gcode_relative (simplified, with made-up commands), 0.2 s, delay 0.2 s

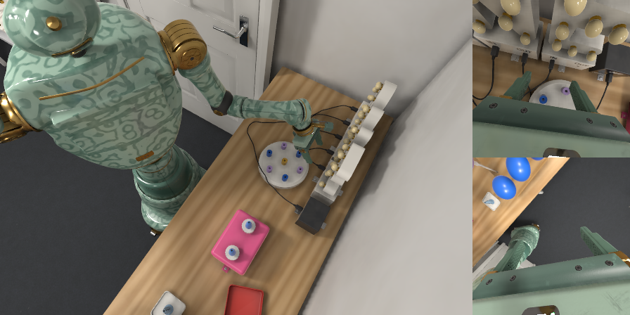R 470 -543 468, 0 0 -100, 0 -100 0, 110. L 369 545 127, 44 25 -86, 50 -87 0, 77. Base. Camera 646 96 1102, -37 17 -91, 47 88 -2

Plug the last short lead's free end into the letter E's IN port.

T2 G91 G1 X-30.7 Y-20.1 Z1.6 A0.0 B0.0 C0.0 S110.0
